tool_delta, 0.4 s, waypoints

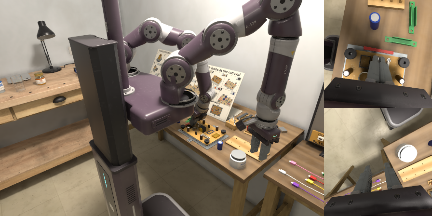R 323 522 602, 0 100 1, -33 -1 95, 33. L 141 642 1020, -26 90 34, 80 0 60, 5. Base. Camera 678, -2 47 88, 100 5 0

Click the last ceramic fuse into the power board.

R500500500 L501500500500499500515 B500500500
